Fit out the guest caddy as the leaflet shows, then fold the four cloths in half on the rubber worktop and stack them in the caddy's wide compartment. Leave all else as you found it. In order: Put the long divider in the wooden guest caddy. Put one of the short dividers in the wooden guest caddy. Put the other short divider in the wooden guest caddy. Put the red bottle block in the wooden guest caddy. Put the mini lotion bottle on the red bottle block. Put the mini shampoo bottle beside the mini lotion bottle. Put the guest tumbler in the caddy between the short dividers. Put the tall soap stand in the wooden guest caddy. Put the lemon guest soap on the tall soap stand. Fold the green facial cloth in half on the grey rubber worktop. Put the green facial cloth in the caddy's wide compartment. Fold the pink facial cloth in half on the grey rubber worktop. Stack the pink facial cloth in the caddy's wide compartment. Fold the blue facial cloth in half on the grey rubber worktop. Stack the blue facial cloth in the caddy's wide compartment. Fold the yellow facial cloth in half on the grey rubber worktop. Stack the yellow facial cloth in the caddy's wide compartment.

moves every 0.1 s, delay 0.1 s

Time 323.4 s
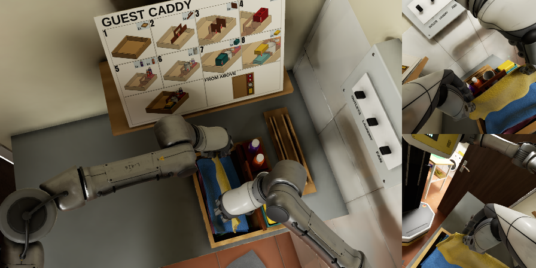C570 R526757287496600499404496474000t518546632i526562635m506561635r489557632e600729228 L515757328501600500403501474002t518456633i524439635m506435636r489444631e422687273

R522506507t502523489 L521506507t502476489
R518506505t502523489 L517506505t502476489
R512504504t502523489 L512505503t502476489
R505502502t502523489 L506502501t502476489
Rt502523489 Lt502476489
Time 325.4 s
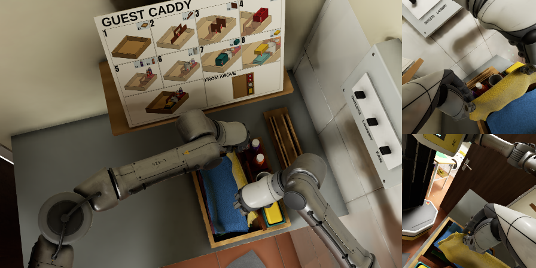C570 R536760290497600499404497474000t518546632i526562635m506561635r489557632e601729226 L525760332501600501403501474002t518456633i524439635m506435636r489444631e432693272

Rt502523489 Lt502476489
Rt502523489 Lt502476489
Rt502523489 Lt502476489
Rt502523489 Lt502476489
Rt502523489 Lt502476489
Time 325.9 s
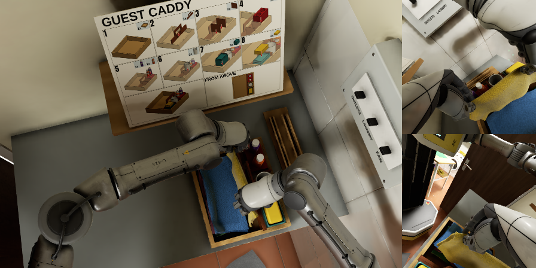C570 R536760290497600499404497474000t518546632i526562635m506561635r489557632e601729226 L525760332501600501403501474002t518456633i524439635m506435636r489444631e432693272

Rt502523489 Lt502476489
R499501499t502523489 L499501499t502476489e507504499
R500505500t502523489 L500505499t502476489e509506499
R502508501t502523489 L502508499t502476489e511509499
R504511501t502523489 L503511500t502476489
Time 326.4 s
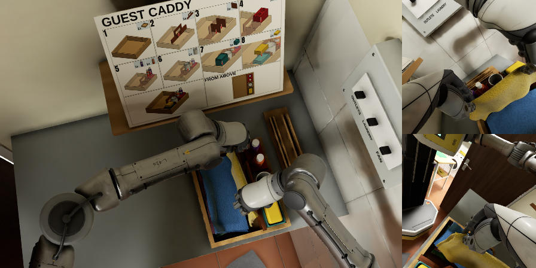C570 R536762291497600499404497474000t518546632i526562635m506561635r489557632e601730226 L525762332501600501403501474002t518456633i524439635m506435636r489444631e433693272

R505511501t502523489 L505511500t502476489
R506510501t502523489 L506509501t502476489
R507508501t502523489 L507507500t502476489
R506507500t502523489 L505507499t502476489
R502507499t502523489 L501508498t502476489
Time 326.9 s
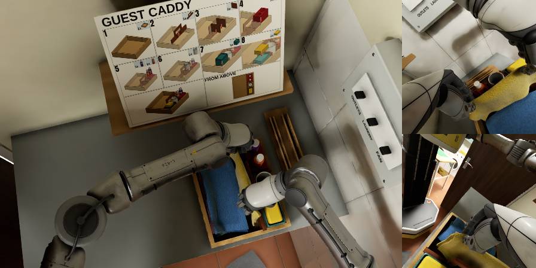C570 R540768292496600499404496474000t518546632i526562635m506561635r489557632e601732225 L529767334501600500403501474002t518456633i524439635m506435636r489444631e439698271

R497508498t502523489 L496507498t502476489
R491508497t502523489 L491507497t502476489
R488508496t502523489 L487508496t502476489
R486508496t502523489 L485509494t502476489
R485509495t502523489 L485509493t502476489
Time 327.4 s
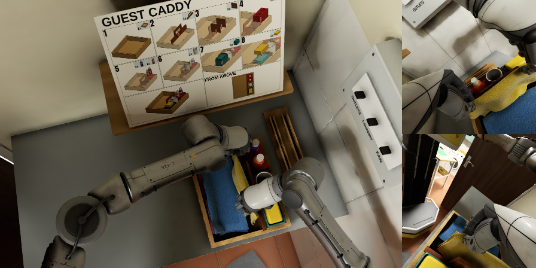C570 R538773291497600499403497474000t518546632i526562635m506561635r489557632e600735224 L527773333501600501403501474002t518456633i524439635m506435636r489444631e437701272

R484510494t502523489 L484510493t502476489
R483511494t502523489 L484510493t502476489e487503503
R483512493t502523489 L483511493t502476489e487503502
R483512493t502523489 L482512494500500499500t502476489e485505502
R483513494501500499500t502523489 L482513493500500498500t502476489
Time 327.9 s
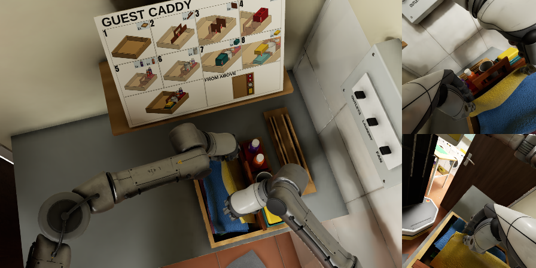C570 R529780288497600499403497474000t518546632i526562635m506561635r489557632e597741225 L518780330502600501403502474002t518456633i524439635m506435636r489444631e425701274

R482514494501500498500t502523489 L482514493500500498500t502476489
R482513494501500498500t502523489 L482514493500500498500t502476489
R483512494501500498500t502523489 L483512493500500498500t502476489
R483511494501500498500t502523489 L483510494501500498500t502476489
R484510494500500498500t502523489 L484510494501500497500t502476489
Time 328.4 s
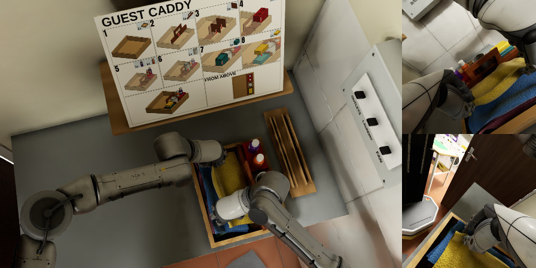C570 R521787286500600500403500474000t518546632i526562635m506561635r489557632e594745225 L509787328505600501404505474002t518456633i524439635m506435636r489444631e417702274

R486508494500500497500t502523489 L486508494t502476489
R488505495501500498500t502523489 L487506494501500498500t502476489e490505500
R491503496501500499500t502523489 L491504495501500498500t502476489e492503499
R495502497501500499500t502523489 L495501496t502476489e495504499
R497501498t502523489 L497500497500500499500t502476489e499505500
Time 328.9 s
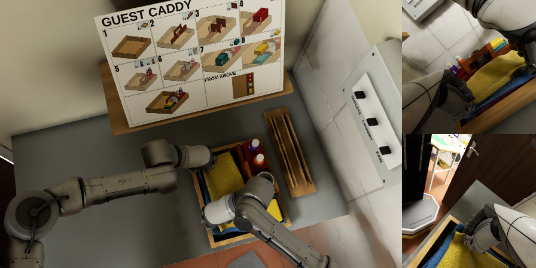C570 R514791284504600501404504474000t518546632i526562635m506561635r489557632e591747227 L503791326509600503404510474002t518456633i524439635m506435636r489444631e409703274

Rt502523489 Lt502476489e500506500
Rt502523489 Lt502476489
Rt502523489 Lt502476489
Rt502523489 Lt502476489
R500497499t502523489 L500498499t502476489
R502495500t502523489 L502496499500500501500t502476489
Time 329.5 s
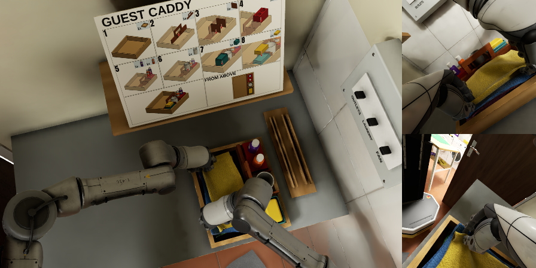C570 R514792284504600502404505474000t518546632i526562635m506561635r489557632e590748227 L502791326510599503404510474002t518456633i524439635m506435636r489444631e408703274

R506492501499500501500t502523489 L506492500500500502500t502476489
R510489502499501503500t502523489 L510488502499500503500t502476489
R513485504499501503500t502523489 L513484503499500503500t502476489
R515481504499500503500t502523489 L515480503500500503500t502476489
R516478504t502523489 L516478503500500502500t502476489
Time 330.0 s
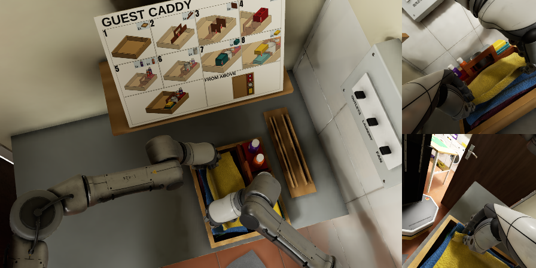C570 R519786285500600500403500475000t518546632i526562635m506561635r489557632e594744226 L507786327506600501403506475002t518456633i524439635m506435636r489444631e415701274

R516478504499500502500t502523489 L516478503500500502500t502476489
R516478505t502523489 L516477504500500502500t502476489e522494498
R517479505500500501500t502523489 L517478504t502476489e524496499
R517480504500500501500t502523489 L517479504500499501500t502476489
R517481504t502523489 L516480503t502476489
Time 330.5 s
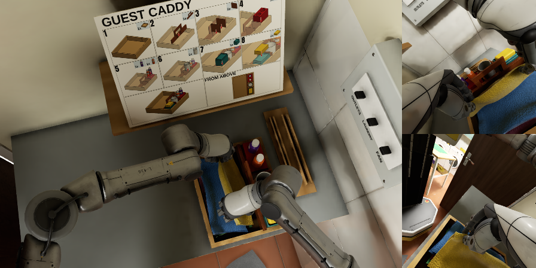C570 R527776288497600500403497474000t518546632i526562635m506561635r489557632e597739225 L516776330502600501403503475002t518456633i524439635m506435636r489444631e423697274

R515483504t502523489 L515482503t502476489
R514483504t502523489 L514483503t502476489
R513484503t502523489 L513485503t502476489
R512488502t502523489 L512488502t502476489
R509492502t502523489 L509491500t502476489
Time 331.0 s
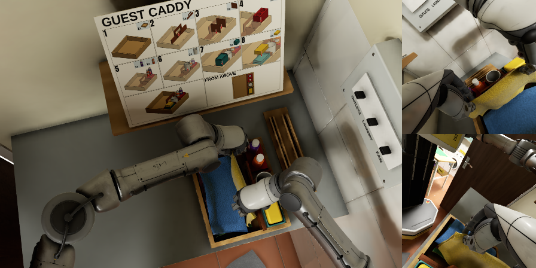C570 R537766291497600499403497474000t518546632i526562635m506561635r489557632e601732225 L526766333502600500403502474002t518456633i524439635m506435636r489444631e435696272

R506494501t502523489 L505494500t502476489
R503496500t502523489 L503497500t502476489
Rt502523489 Lt502476489
Rt502523489 Lt502476489
Rt502523489 Lt502476489
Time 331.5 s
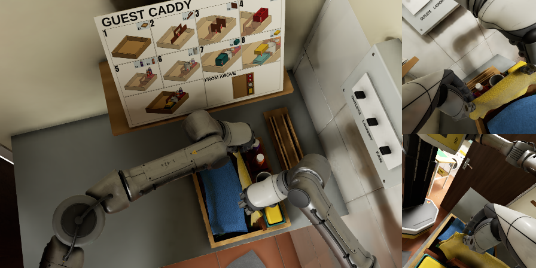C570 R540764291497600499403497474000t518546632i526562635m506561635r489557632e601731225 L529764333502600501404502474002t518456633i524439635m506435636r489444631e438697272

Rt502523489 Lt502476489
Rt502523489 Lt502476489
Rt502523489 Lt502476489
Rt502523489 Lt502476489
Rt502523489 Lt502476489
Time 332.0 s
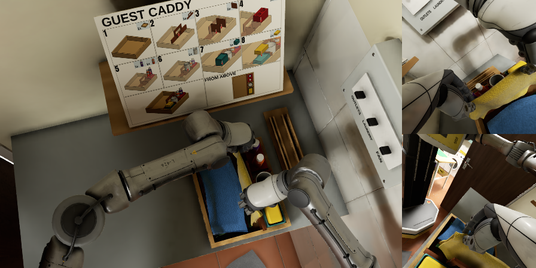C570 R540764291497600499403497474000t518546632i526562635m506561635r489557632e601731225 L529764333502600501404502474002t518456633i524439635m506435636r489444631e438697272

Rt502523489 Lt502476489
Rt502523489 Lt502476489
Rt502523489 Lt502476489
Rt502523489 Lt502476489
Rt502523489 Lt502476489
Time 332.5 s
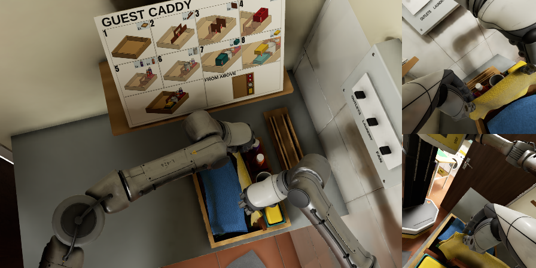C570 R540764291497600499403497474000t518546632i526562635m506561635r489557632e601731225 L529764333502600501404502474002t518456633i524439635m506435636r489444631e438697272

Rt502523489 Lt502476489
Rt502523489 Lt502476489
R500499499t502523489 L499498498t502476489
R502499499t502523489 L501499498t502476489
R505500500t502523489 L504500498t502476489
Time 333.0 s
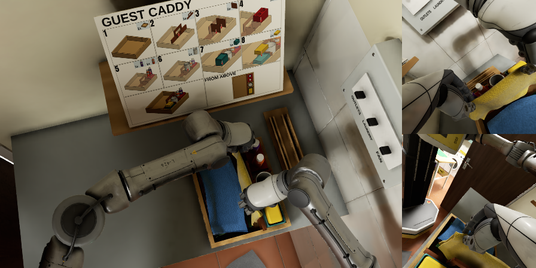C570 R540764291497600499403497474000t518546632i526562635m506561635r489557632e601731225 L529764333502600501404502474002t518456633i524439635m506435636r489444631e438697272

R506502500t502523489 L506502498t502476489
R506504499t502523489 L507503499t502476489
R505506499t502523489 L504506499500500500500t502476489
R502508499t502523489 L502508498t502476489
R499509499t502523489 L498508498t502476489
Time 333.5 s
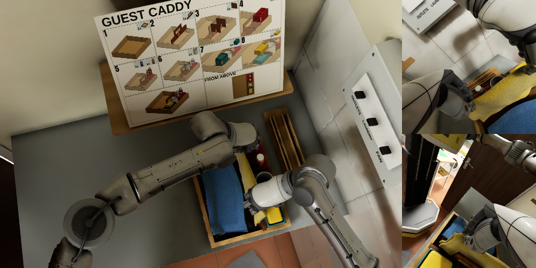C570 R544767292497600499403497474000t518546632i526562635m506561635r489557632e602732223 L533767334502600500403502474002t518456633i524439635m506435636r489444631e443700270

R496508498t502523489 L495508497t502476489
R492507497t502523489 L492507496t502476489e499504501
R489507496t502523489 L489507495t502476489e493501502
R487507495t502523489 L486507494t502476489
R485508495t502523489 L484507494t502476489
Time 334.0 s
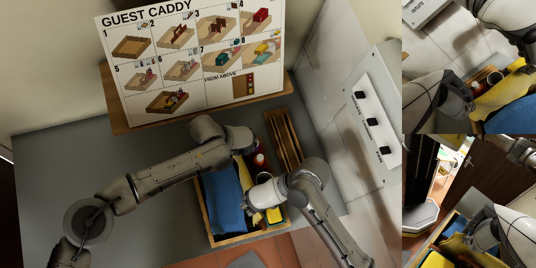C570 R541771291497600499403497474000t518546632i526562635m506561635r489557632e601734223 L530772333502600501403502474002t518456633i524439635m506435636r489444631e440701271

R484509495t502523489 L483507495t502476489
R483509495t502523489 L483509494t502476489
R484509495t502523489 L484510493t502476489
R483510494t502523489 L483510493t502476489
R482512493t502523489 L482511493500500499500t502476489
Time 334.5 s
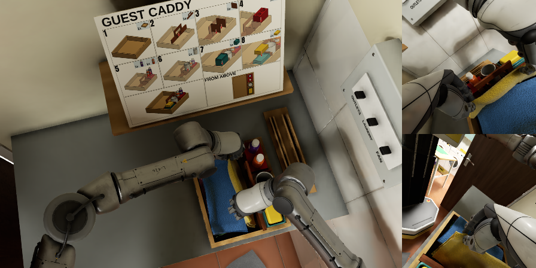C570 R533777289497600499403497474000t518546632i526562635m506561635r489557632e599739224 L522777331502600501403502474002t518456633i524439635m506435636r489444631e430700273

R482513494501500499500t502523489 L481512494t502476489e485504502
R482513494501500498500t502523489 L481513494500500498500t502476489e485504502
R482512493500500498500t502523489e492506505 L482513493t502476489e484507501
R482512493501500498500t502523489 L482512493500500498500t502476489e485508501
R483511494501500498500t502523489 L483511493501500498500t502476489e483506500
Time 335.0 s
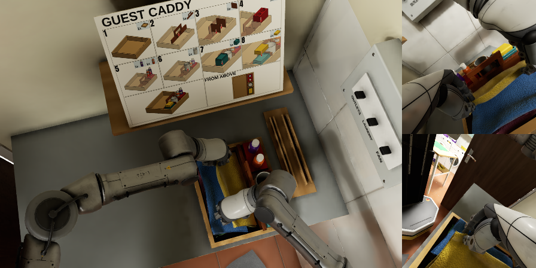C570 R524784286499600500403499474000t518546632i526562635m506561635r489557632e596743225 L513784328504600501404504474002t518456633i524439635m506435636r489444631e420701274

R484510494501500498500t502523489 L484510493501500498500t502476489e485508500
R485508494501500498500t502523489 L484509494501500498500t502476489
R487507495501500498500t502523489 L487507494500500498500t502476489
R489505497t502523489 L489505495500500498500t502476489
R492502498500500499500t502523489 L493502496t502476489
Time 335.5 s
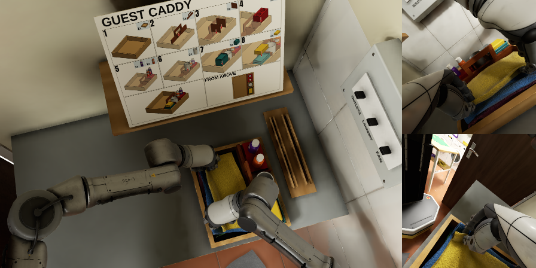C570 R515790284504600501403504474000t518546632i526562635m506561635r489557632e591747226 L504790325508600502404509474002t518456633i524439635m506435636r489444631e410702274

R496500498500500499500t502523489 L495500498501500499500t502476489
R498499498t502523489 Lt502476489
Rt502523489 Lt502476489
Rt502523489 Lt502476489
Rt502523489 Lt502476489
Rt502522490i496484494m500492497 Lt502477490i498516494m500510496
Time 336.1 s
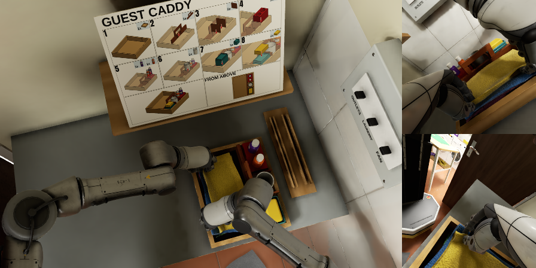C570 R514791283505600501403505474000t518545632i526562635m506561635r489557632e591747227 L503791325510599503404510474002t518456633i524439635m507435636r489444631e409703274

Rt501513495i497490496m500495498r500502500 L499498498t501486494i499510496m500507497r500497501
R499498499t499500500i498497499m500500499r500505500 L499497498t499500500i500502499m500503499r500493501
R499496499t498489502i499505500m500506500r500511500 L499496498t498510501i501495500m500498499r500492500
R498496498t499492502i500501500m500502500r500505500 L498496497t499508502i501497500m500500499
R497496498500500501500t498489502i500505500m500505501r500506500 L497496497500500501500t498511501i501493500m500496499r500494500
R496497498t499496500i500502500m500501500r500501500 L496497497500500502500t499504501i500497500m500498500r500496500
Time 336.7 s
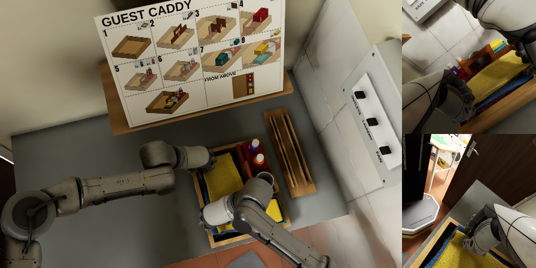C570 R513790283504600501403504474012t516536635i525564635m507565635r489565632e591747227 L502790325509600503404509474014t516465634i525435635m507434635r489435631e408701274

R494497498500500502500t499495500i500505500m500505500r500505500 L494497497499500502500t499505500i500495500m500495500r500494500
R492497497499500502500t500500499i500501500m500501500r500501500 L492496497499500502500t500501500i500498500m500498500r500497500
R491496497499500502500t500497500i500503500m500504500r500504500 L491496496500500502500t499504499i500495500m500495500r500495500
R490495497500500502500t499496500i500504500m500504500r500505500 L490495495500500502500t500503500
R489494496500500502500 L489494495499500502500
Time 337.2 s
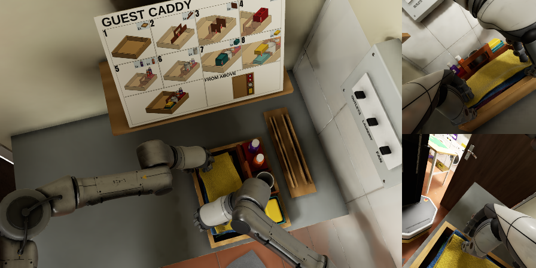C570 R510788282501600500403501474020t516532634i525569635m507569635r489569632e590748227 L499789324506600502404506474025t515470634i525429635m507429635r489429631e407699274

R488493495499500502500t500499500i500502500m500501500r500501500 L488492495499500502500r500498500e496494500
R487491496499500503500t500498500i500502500m500502500r500501500 L488490495499500502500r500499500
R487489496 L487489495500500502500t500501500i500499500m500499500r500499500
R487489495i500502500r500502500 L487489495
R488491495 L488490496500500501500
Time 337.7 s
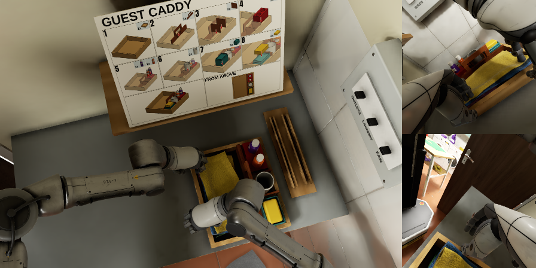C570 R503783280497600499403497474029t515528634i525573635m507573635r489574632e588748229 L491783322502600501403502474029t515472634i525426635m507426635r489426631e401692273

R493495497 L493495496
hold
L500500498
hold
hold
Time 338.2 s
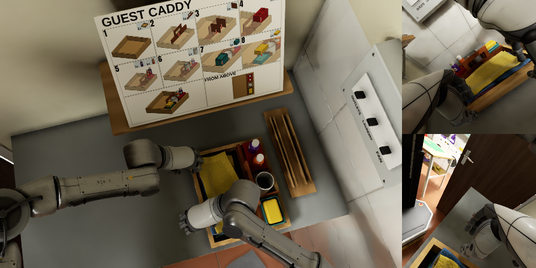C570 R501782280497600499403497474029t515528634i525574635m507573635r489574632e587748230 L490782322501600501403501474030t515472634i525426635m507426635r489426631e400691273

R505500500i500499500m500499500r500499500 L506499500
R512501501500500501500t500502500i500498500m500498500r500498500 L514500502t500499500i500501500m500501500
R519502503t500504500m500499500 L523501505
R523503504t501510498i500496499m500498499r500497500 L528502506r500501500
R522505504500500501500t500502500i500497500m500498500 L528504506e529516503
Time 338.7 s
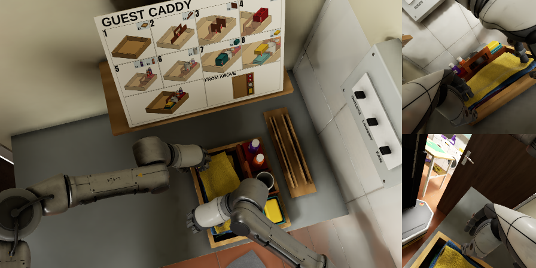C570 R507783281496600499403496474025t515531634i525572635m507572635r489573632e589747228 L497783324501600500403501474029t515472634i525427635m507427635r489426631e405693274

R517506503t500505499i500497500m500498500r500497500 L526504506e530514502
R512506502499500500500t499497501i500501501m500500501 L525506506
R509506501499500500500t500499500i500498500m500497500r500498500 L524508506
R506509501500500501500t500503499i500497499m500499499 L520511505
R504510501t500500501i500498500m500499500 L516511504
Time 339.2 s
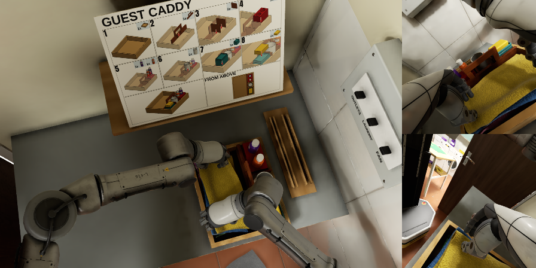C570 R515787283494600498404494474020t516533634i525569636m507569635r489569632e593747224 L512787328501600500403501474028t515472634i525427635m507427635r489427631e420701274

R502510500t500502500i500499500m500499500 L508512501
R500510499500500500500t500506499i499497499m500498500r500495500 L503511499
R499510499t500499500i500501500m500499500r500500499 L500510499
R499509499i500501500 L500509498
R500507499 L501506498
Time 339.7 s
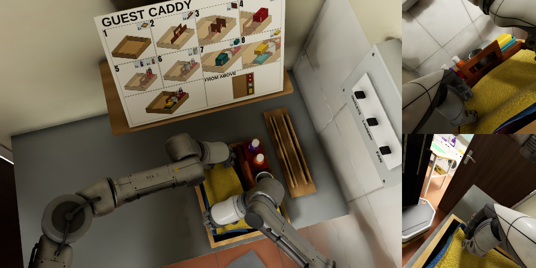C570 R516794283493600498404493474015t516536634i525567635m507568635r489567631e592750223 L516795329501600500403501474028t515472634i525427635m507427635r489427631e427710273

R500504499r500501500 L502502498
Rt499497501 L503501498
R499502499i501501501 L505500497t500499500m499499501
Rt499496501 L506500497i500499501
Rm500501501 L505500497
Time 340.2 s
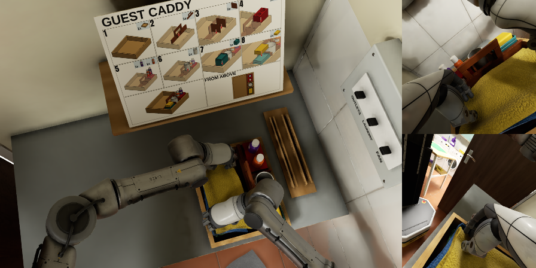C570 R516795283493600498404493474016t516535634i525568635m507567635r489568631e592751222 L518795328501600500403501474028t515472634i525428635m506428635r489427631e428711273

R500502500 L503500498
L502499498
Lt500498499
Rt499496500m500502501 L500500498t500497499m501499500
Li501498500
Ri499500500
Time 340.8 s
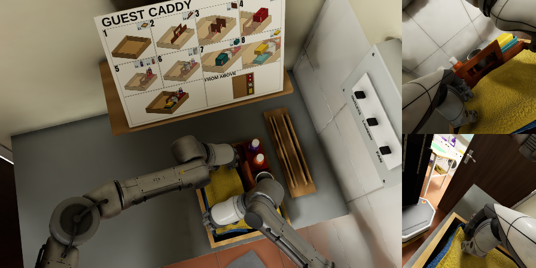C570 R517795283493600498404492474017t516534634i525568636m507567635r489568631e592751222 L519795328501600501403501474028t515472634i525428636m506428635r489427631e430711273

Lm500499501
R499502499
Ri500500499
Rm500503501 Lm500499500
R499500499 L500498499e504501499
R499497499 L500496499e505500500
R499492499t500502500m500501500r500498500 L499493498t500498500i500499500e501498500
R499488499t500507498i500497499m500498499r500495500 L498490498e499496500
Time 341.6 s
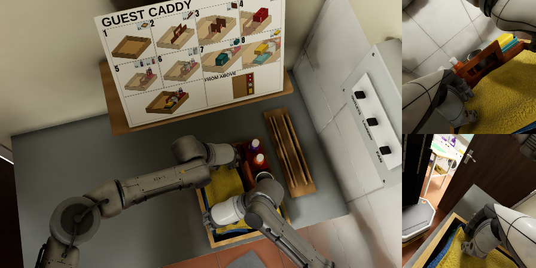C570 R517794283493600498404493474019t516532634i525568635m507569636r489568631e593751223 L520795328501600500403501474028t515471634i525427635m506427635r489427631e430709273

R499487501t501512497i500495499m500495499 L496487498t500499500i499501500m500501500r500502500
R498489504t501511497m500496499 L492485498t500494499i499505499m500503499r500505500
R496491509t500506498r500498500 L487485497500500501500t501486496i499510498m500506498r500506500
R494493515t498491503i500504502m500503501r500505500 L481487496t502476492i499514496m500508497
R494495519 L479490497499500501500t499503502i500500501m500502501r500499500
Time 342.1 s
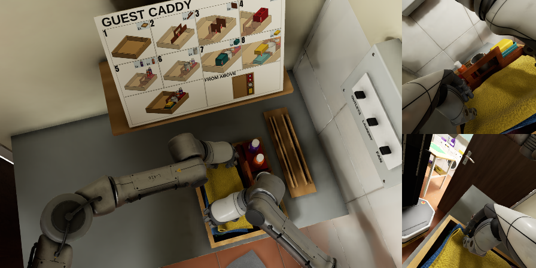C570 R516789285493600498404493474003t518544631i525563634m507564634r489563631e592748225 L517789328501600501403501474018t516465633i524431635m506429635r489431631e426704274

R494498520i500504501 L481495499t498507502i500496501m500498501r500498500
R496501519 L485500499499500501500t498505502i500498501m500500501r500499500
R496502517t500499500 L487502498t499505502i501498501m500500501
R497503513 L489503498500500501500t499502501m500499500e497500501
R497503506 L493504498t500498500i500501500m500501500e502501500
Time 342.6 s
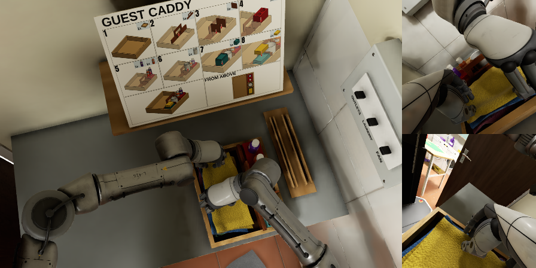C570 R514789296493600498404493474018t516533635i525568635m507567635r489568631e585747233 L508787328499600499403499474012t517462633i524434634m506433635r489431631e418702274

R499504501 L497504498t500502500i500500501m500501500e502507500
R500505499 L499507498i499500500m500501500
R499506499 L499509498i500499500
R499508499 L498511498
R499508499 L498511498
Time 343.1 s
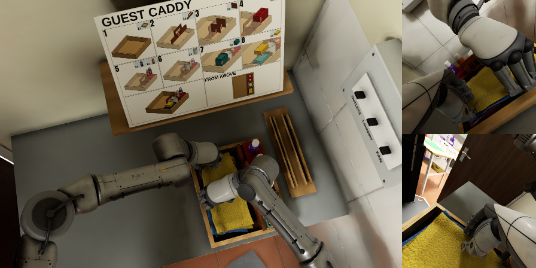C570 R514792298493600498404493474018t516533634i525568635m507567635r489568631e583748234 L506791327498600499403498474017t516466634i524433635m506433635r489431631e418703274

R499506499 L499509498
R499503499 L499505499
hold
L499500498m500499501
Lt500501501
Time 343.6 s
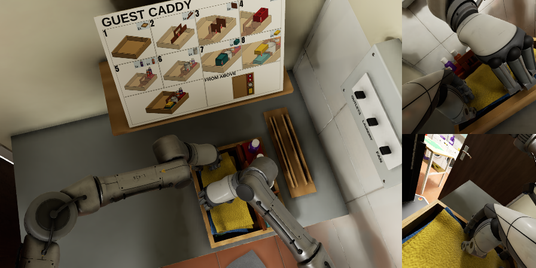C570 R514795298493600498404493474018t516534634i525568635m507568635r489569631e582749233 L506795327498600499403498474017t516466634i525433635m506433635r489431631e419706274

Li501499501
R500498499m500501500 L499498499
R500495499 L499494498m500498501
R499490499t500499500 L500490498
R499485498 L500486498t500501500i500499500
R499484498 L499483498m500499500
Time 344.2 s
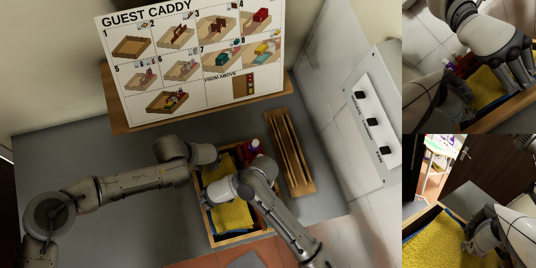C570 R514792298493600498404493474018t516533634i525568635m507568635r489569631e583748234 L506792327498600499403498474018t516467635i525432636m506432636r489431631e418703274

R499484499 L498484498
R498485497t500498500i500503500m500502500r500503500 L498485497t500501499i500498499m500499499r500498500
R497486494 L496486496t500502500m500498500r500497500e498492500
R495487490500500499500t500497500i500503500m500503500r500503500 L493487495m500498500r500498500e494490499
R493488487t499497500i500503500m500503500r500503500 L491488492500500499500t499504500i500496500m500496500r500496500e490490499
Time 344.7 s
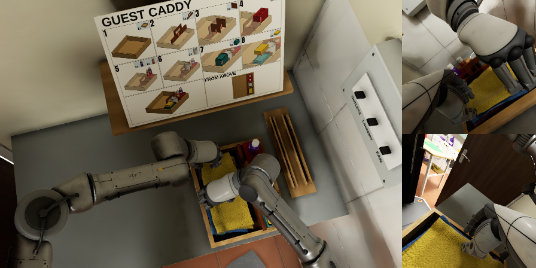C570 R513785297493600498404493474022t515532634i525570635m507570635r489571631e584745234 L505785327498600500403498474021t516468634i525431635m506430635r489430631e416698274

R491489485 L489488492e488492499
R490491485500500499500t499496500i500504500m500504500r500504500 L488490492500500499500t499505500i499495501m500495500r500495500
R490491486t500498500i500502500m500502500r500502500 L488491493t500502500i500499501m500499500r500499500
R489492487t499495500i500505500m500505500r500505500 L488492492t499504500i500496500m500496500r500496500
R489492487t500498500i500502500m500502500r500501500 L487492492t500502500i500498500m500498500r500498500
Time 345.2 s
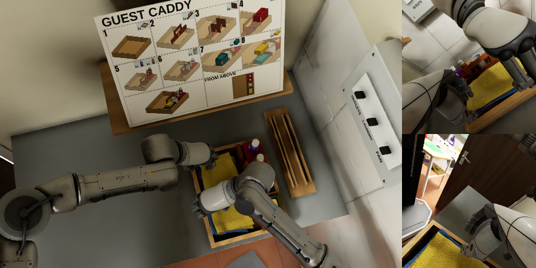C570 R509780290495600499403495474031t515527634i525574635m507574635r489575631e586744233 L500780324500600500403500474031t515473634i525425636m506425636r489425631e409692274

R488493487500500500500t499495500i500504500m500504500r500504500 L486493492t499505500i500495500m500495500r500495500
R486494487t500498500i500501500m500501500r500501500 L485493492500500499500t500501500i500499500m500499500r500499500
R485494486t499495500i500504500m500504500r500505500 L483493492t499504500i500496500m500497500r500496500
R485494486t500498500i500502500m500502500r500502500 L483494492t500501500i500499500m500499500r500499500
R484494487500500499500t499496500i500505500m500505500r500505500 L483494492t499505500i500495500m500495500r500495500e488494497
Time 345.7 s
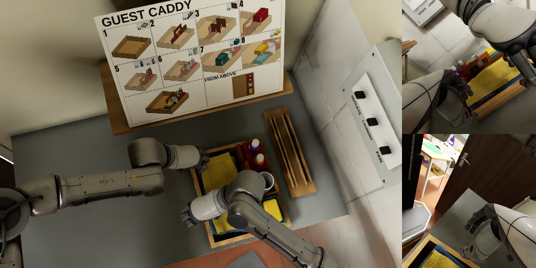C570 R501776283495600499403495474041t514522634i525579635m507579636r489580631e586745232 L491776320501600500403501474040t514477634i525421636m507421636r489420631e398686272

R484494487t500499500i500501500m500502500r500501500 L483494492t500501500i500499500m500499500r500499500
R484495486t499496500i500504500m500504500r500504500 L483495491t499504500i500496500m500496500r500496500
R484495487t500498500i500501500m500501500r500501500 L483496491t500501500i500499500m500499500r500499500
R484495488t499495500i500505500m500504500r500505500 L483495492500500500500t499505500i500496500m500496500r500496500
R485495488t500498500i500501500m500501500r500501500 L483495492t500502500i500499500m500499500r500499500
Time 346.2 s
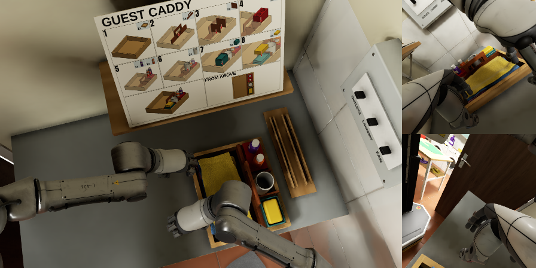C570 R493773276496600499403496474049t513518634i525583635m507584636r489584631e583746234 L482773316501600500403501474048t513481634i525417636m507417636r489416631e390681269

R486496488t499496500i500505500m500504500r500504500 L484496491t499504500i500496500m500496500r500496500
R486496489t500499500i500501500m500502500r500501500 L485496491t500501500i500499500m500499500r500499500
R486496489t499496500i500505500m500505500r500505500 L486496492t499504500i500495500m500496500r500496500e488497495
R486496489t500498500i500501500m500502500r500502500 L486496492t500501500i500498500m500499500r500499500e489496495
R486496490t499495500i500504500m500504500r500505500 L486496491t499505500i500495500m500495500r500495500e488499495
